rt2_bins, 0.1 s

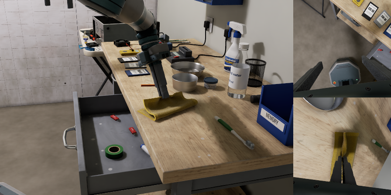R 453 -657 194, -18 -44 -88, -32 -82 47, 4. L 604 -39 432, 0 0 -100, 0 -100 0, 128. Camera -380 -1073 603, 79 46 -41, 51 -86 2

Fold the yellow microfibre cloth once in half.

0 128 129 127 128 128 128 207 128 128 128 128 128 128 0
